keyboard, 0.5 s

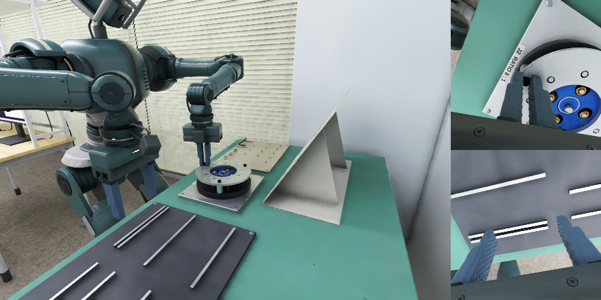R -182 249 402, 0 100 1, -46 1 -89, 71. L -74 298 697, 0 100 1, 98 0 -20, 9. Base. Camera 363, -1 35 94, 100 3 0

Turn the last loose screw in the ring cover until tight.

L> r4 z10
